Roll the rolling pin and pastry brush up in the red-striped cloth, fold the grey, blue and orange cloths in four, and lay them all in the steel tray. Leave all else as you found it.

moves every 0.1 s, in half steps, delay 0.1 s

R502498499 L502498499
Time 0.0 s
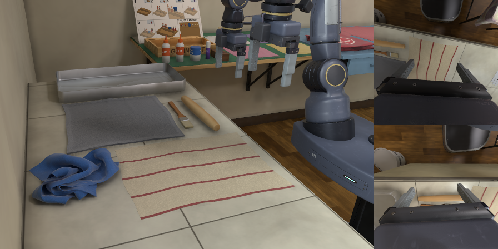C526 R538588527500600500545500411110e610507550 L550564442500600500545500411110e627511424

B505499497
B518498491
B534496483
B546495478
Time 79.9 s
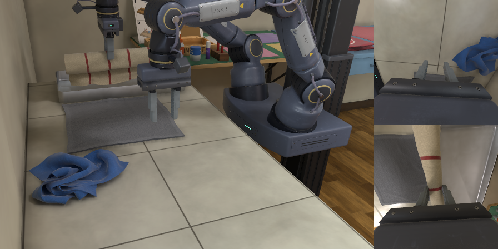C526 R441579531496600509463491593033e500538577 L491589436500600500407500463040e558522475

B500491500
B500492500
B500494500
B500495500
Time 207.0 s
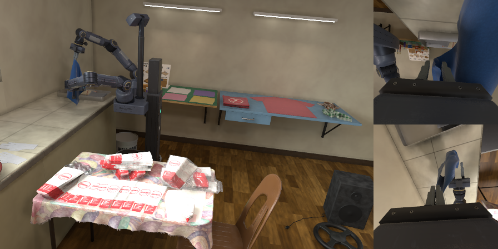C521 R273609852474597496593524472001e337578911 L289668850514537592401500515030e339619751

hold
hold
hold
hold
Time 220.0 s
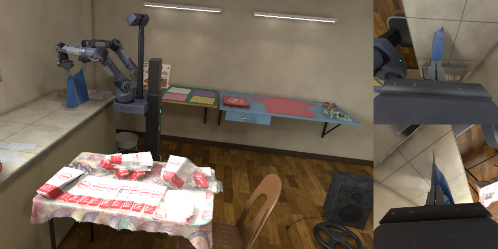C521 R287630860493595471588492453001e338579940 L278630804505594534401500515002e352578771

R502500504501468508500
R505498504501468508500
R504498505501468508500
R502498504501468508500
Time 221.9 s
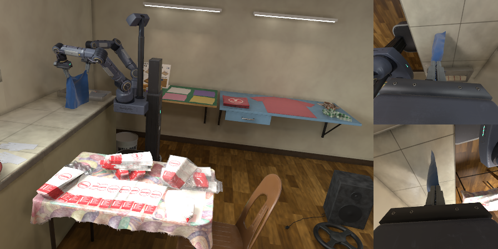C521 R301631849490595471595500470001e340577937 L279631796510594532405500530002e351581768

R553508460500522500500e513482472 L503510472497522500500
R541510469500522500500 L504510478497522500500
R535512474498522499500 L504512481499522502500
R524512485498522499500 L504512488499522502500
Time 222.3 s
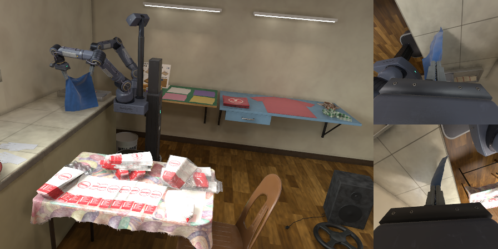C521 R310634841486595473589500455001e343573932 L279634790515595528411500546002e348584767

R515514494500520500500 L505514494497522500500
R507522498500512500500 L500522500497514500500
R500532503 L498532503e494516488
R497538508 L496536505
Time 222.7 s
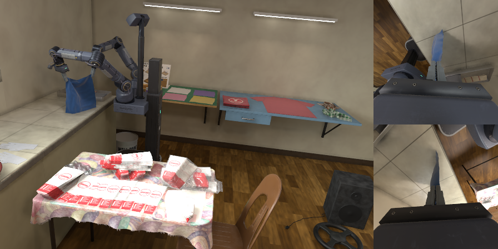C521 R312639840484595474584499446001e343572930 L279639789517595525416501555002e346586765

R491534508 L494534508
R485526514 L485526514
R474516521 L474516521
R461510528 L461510528
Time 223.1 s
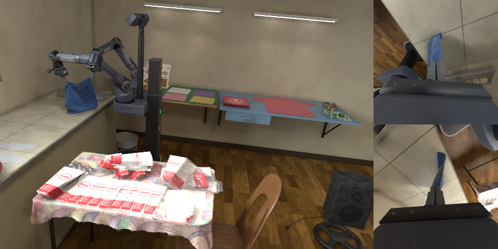C521 R308645843484595474584499446001e341574931 L275646792517595526416501554002e342590765

R452508534 L452508534
R447510537 L447510537
R447514537 L448512539
R447522537e478524519 L448520539
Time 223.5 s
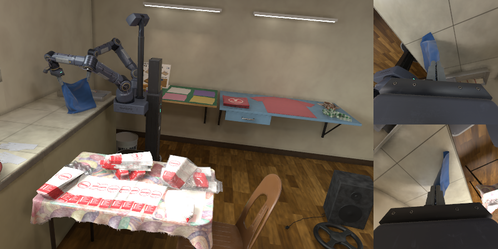C521 R296648850484595474584499446001e338577935 L263648799517595526416501554002e330596770

R448530539e476528519 L448528539
R447540537e475530516 L447540537
R447546537500502503500e475530514 L447546537
R452546534 L452548534
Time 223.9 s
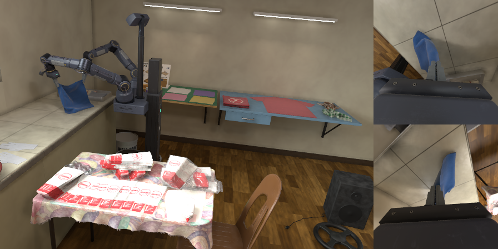C521 R284657858484595474584500446001e333584939 L251657807518595526416501554002e318604778

R459544531 L459544531500500503500
R465542526502500504500 L465542526502500507500
R470538523504500505500 L470536523504500508500
R474534521504500508500 L474532518504500508500
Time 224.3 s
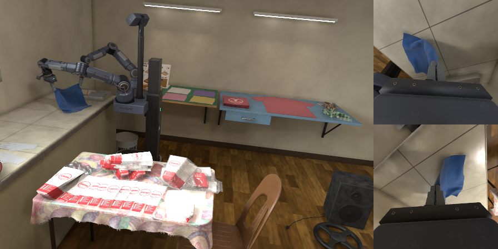C521 R276666863482595475584502446001e329588940 L243666813515595527416497554002e312611783

R477532518506500509500 L477532518504500508500
R481532516506500509500 L481532516506500509500
R484528511504500508500 L485528514506500509500
R494516505 L494514508
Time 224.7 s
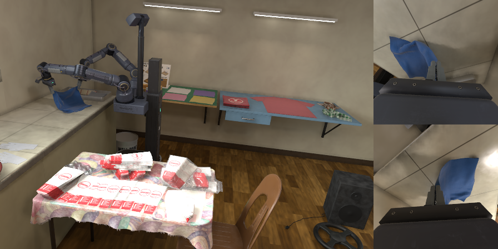C521 R271673866476595478584509446001e328590939 L238673816509595531416490554002e310615783

R500504503502502501500
hold
L503498500
hold
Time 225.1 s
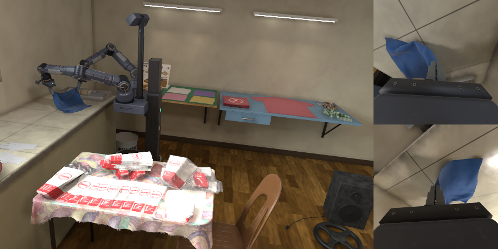C521 R271674867475595479583510446001e327590939 L237674816508595531416490554002e310616783

L500500503
R496502505502500504500 L494502508503500502500
R492506511504500508500 L484506511505500506500
R489508512506500509500 L480508513506500509500
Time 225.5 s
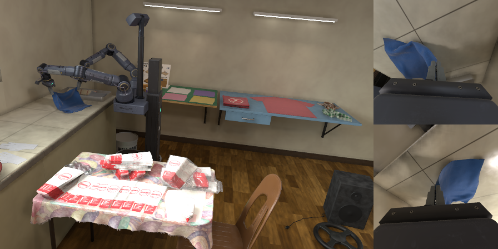C521 R269675867473594481583513446001e328590938 L236675817507594533417487554002e309617784

R488508513506500509500 L479508514506500509500
R489508514504500508500 L479506514506500509500
R489508514504500508500 L479506514506500509500
R488508513506500509500 L479508514504500508500
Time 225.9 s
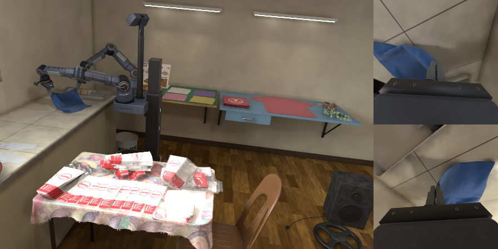C521 R266677870467593484582520447001e328589937 L230677820501593537418480553002e308620785

R489508512506500509500 L479508514504500508500
R489508512507500508500 L480508513506500509500
R490506510505500506500 L482506511506500509500
R494504508 L490502507
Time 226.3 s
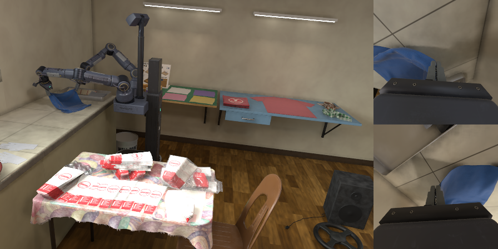C521 R263679872462592488581527448001e327589936 L226679822495592540419473552002e306623787

R501502506500500503500
hold
L503498500
hold
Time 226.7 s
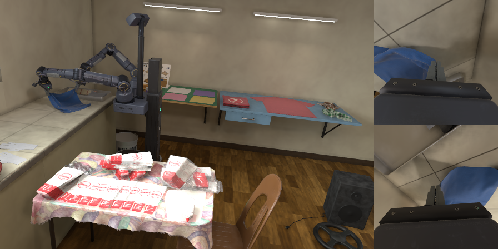C521 R263679873461591488581528448001e328589936 L225679822495591540419472552002e306623787

hold
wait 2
R506492499508502496500 L506492499492498504500e506492492
R510488497516506489500 L509488494484496511500e517474478
R514486495520508487500 L513484490482494514500e522462474
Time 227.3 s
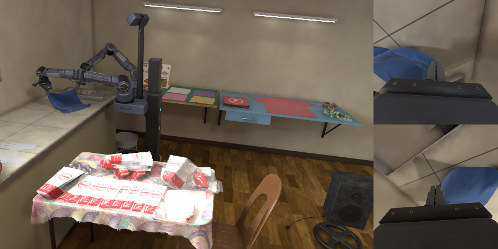C521 R264678873463593492581528448001e327589933 L225679822492593537419473552002e308620785

R515486496520508487500 L514486491480494513500
R514484498520506487500 L513484492480494513500
R512486497520506487500 L512486491480492513500
R512486497521508488500 L512484491480492513500
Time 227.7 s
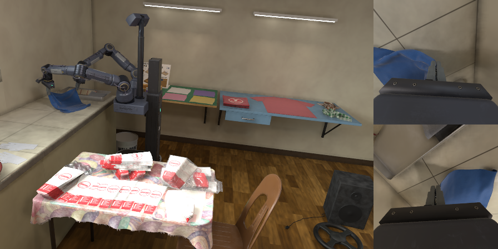C521 R266676872473596508581527448001e325590924 L228676820482596522420472552002e313611781

R514486498521508488500 L512484491480494513500
R514484498518506489500 L512484491480494513500
R512486497517506488500 L510484493483494512500
R508490499510504493500 L508490496490496507500
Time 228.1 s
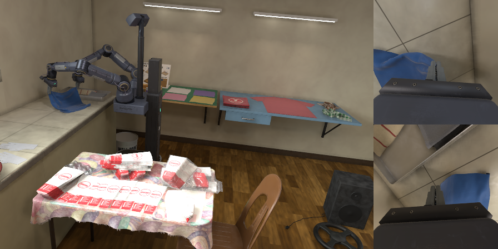C521 R269672870484596525581527448001e324592915 L230673817471595506419472552002e317602782

L506496499
hold
hold
hold
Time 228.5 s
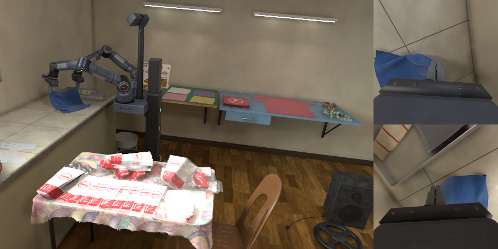C521 R269672870485595526581527448001e324592914 L230672817470595504419473552002e318601782

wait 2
L502498501499500502500
R504500501502500501500 L507498498
R507500498502498504500 L522498484500498503500
R513500492504494505500 L536498469504494505500
R521502488504492505500e502496497 L545500464502492507500
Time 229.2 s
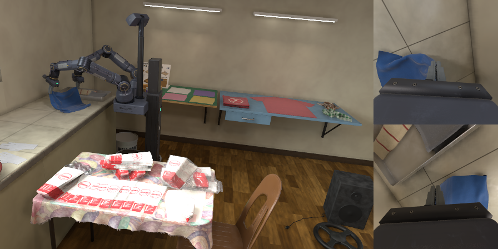C521 R271672869482595527581530450001e325591914 L234673814468595504419470550002e322598778

R526504485502492507500e502496497 L547502465502494507500
R529508484502494507500 L547504468504494505500
R533512483505494506500 L549508469504494505500e543482470
R541518479507496510500 L550518470506496509500e548484466
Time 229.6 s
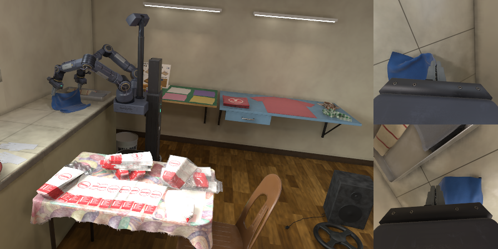C521 R278675865476592530582536456001e326589912 L245675805462593504418465545002e332592771

R548528476508500516500 L552528471509498514500
R553536473508500516500 L552536474510500517500
R555544474508500516500 L551542476508500516500
R547546478508500516500 L545544477508500516500
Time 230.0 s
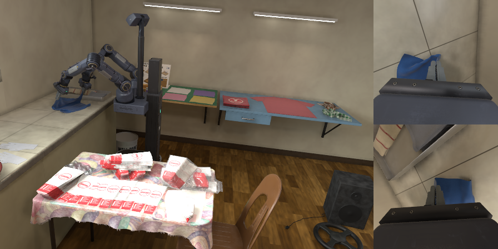C521 R287682860466587534578547458001e329588902 L255682800453588509422454542002e343589766

R538542483508500516500 L539540482508500516500
R530536487508500513500 L530536487508500513500
R522530491507500510500 L522530491506500512500e500500500
R519530492506500509500 L519530494506500512500e502516484
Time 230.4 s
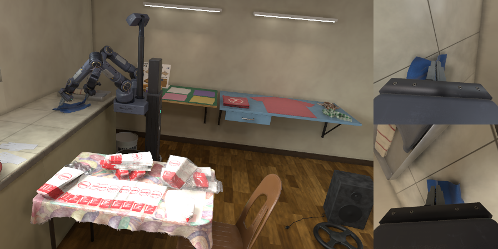C521 R294691856457581539572557461001e330591891 L261690796444582514427444539002e345587765

R518530493506500512500 L521532496507502510500
R518530493506500512500 L518532493507502510500
R515530494506500512500 L513530492506500512500
R511528496506500512500 L509524494505498514500
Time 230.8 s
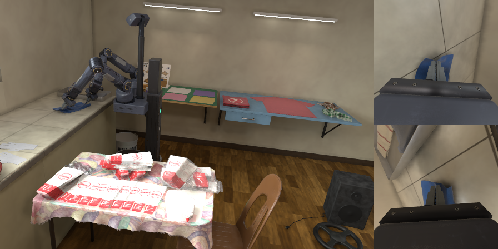C521 R297698855451576543567565464001e332596883 L265698795438576518432436537002e350600753

R507518498 L504512498503500510500
hold
L500498503
hold
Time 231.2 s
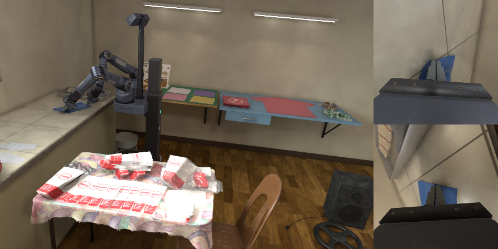C521 R297700854448573544565567465001e332598880 L265700794435574519435433536002e353608747

hold
hold
R508498499 L504498501
R512500497e500504497 L506498499
R516500495e498506496 L507500500
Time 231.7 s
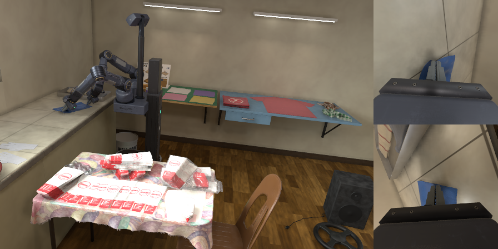C521 R298700854448573544565567465001e332598879 L266700794435574519435433536002e354608747

R516500495 L507500500502498501500
R515500494 L506500499
R515500494 L507500498
R515500496 L507500500
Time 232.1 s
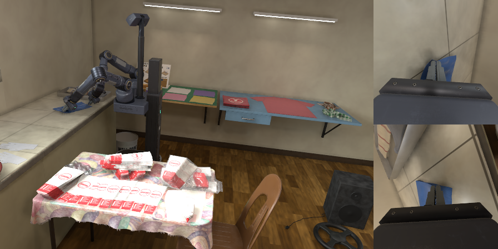C521 R302700852448573544565567465001e333598878 L267700793435573519435433535002e355609746

R515500496 L507500500
hold
R506498499
hold
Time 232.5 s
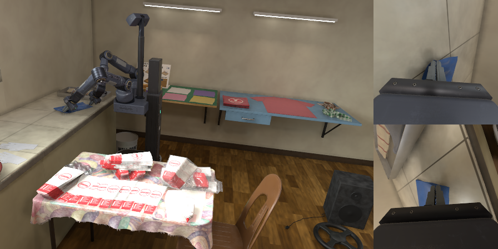C521 R303700851448573544565567465001e334598877 L267701793435573519435433535002e356609746

R502498501
hold
R500498503500500500518 L502496501500500500518
hold
R502496501 L504494501
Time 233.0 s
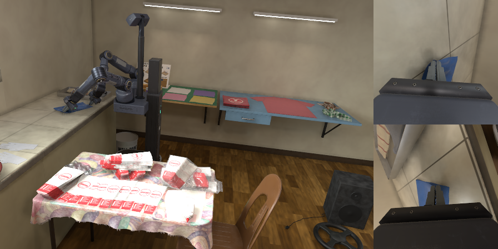C521 R303700851449574544565567465001e333598877 L267700793435573519435433535006e356609746

R503496500499498502500
hold
R503498502500500500500 L502496501
L502496501498500499500
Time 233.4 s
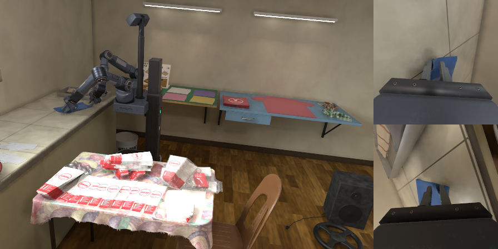C521 R304700851448573543565567465019e334598877 L268700793435573519435433535020e356608746

hold
R503498500 L503498500
R507496498 L510496497
R514494495 L515492494
